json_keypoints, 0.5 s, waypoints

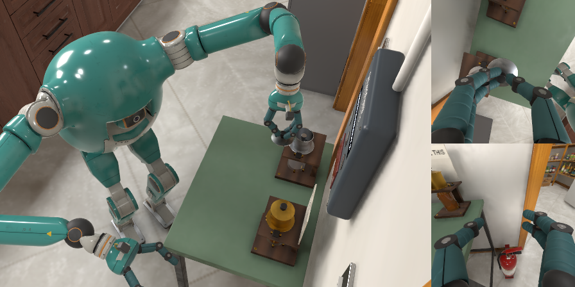R 645 -196 121, 83 49 -28, 51 -86 -1, 66, tips 0 -42 146, 12 41 146, -12 41 147. L 543 275 226, 13 -7 -99, -65 -76 -3, 7, tips 0 12 145, 12 -11 146, -12 -13 147. Base. Camera 1004 -320 1098, -49 38 -78, 61 79 0
{"right": {"points": [546.3, -254.3, 153.9, 623.5, -158.3, 121.0, 667.4, -232.8, 120.2], "thumb": [0.0, -42.3, 145.5], "index": [11.5, 41.3, 146.5], "middle": [-11.5, 41.3, 146.6]}, "left": {"points": [527.0, 283.6, 344.7, 534.3, 265.2, 225.6, 551.7, 285.8, 226.5], "thumb": [0.0, 12.2, 145.2], "index": [11.5, -11.0, 146.2], "middle": [-11.5, -12.7, 146.8]}, "base": [0.0, 0.0, 0.000]}

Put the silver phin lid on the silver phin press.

{"right": {"points": [546.4, -254.3, 154.4, 623.5, -158.1, 121.4, 667.6, -233.1, 120.6], "thumb": [0.0, -41.9, 145.5], "index": [11.5, 41.2, 146.5]}, "left": {"points": [519.1, 382.9, 339.2, 533.1, 364.7, 221.0, 546.1, 379.9, 221.9], "thumb": [0.0, 2.2, 141.1], "index": [11.5, -4.4, 143.9], "middle": [-11.5, -2.9, 142.9]}, "base": [-0.3, 0.0, 0.000]}
